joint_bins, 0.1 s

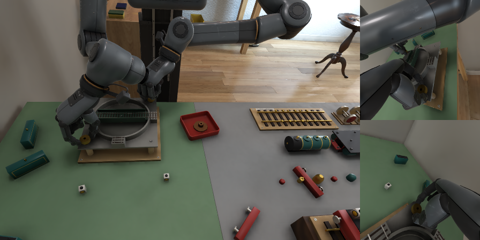R joints 12 13 -20 101 -22 -107 83, 529 -271 78, 0 0 -100, 36 -93 0, 10, tips 17 28 123, 25 63 125, 6 45 63, -14 42 56. L joints 53 41 -89 127 20 -58 57, 375 -84 79, 1 0 -100, -59 81 -1, 8, tips 16 -28 123, 25 -62 125, 6 -44 72, -13 -41 64. Torso joints 688. Base. Camera 903 -112 510, -68 18 -71, 17 98 9

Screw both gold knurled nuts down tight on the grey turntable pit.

126 130 127 131 130 132 123 28 128 126 128 128 130 128 128 128 128 128 128 128 128 128 128 128 128 128 128 0 128 128 128 128 128 128 128 128 128 128 128 128 128 128 128 128
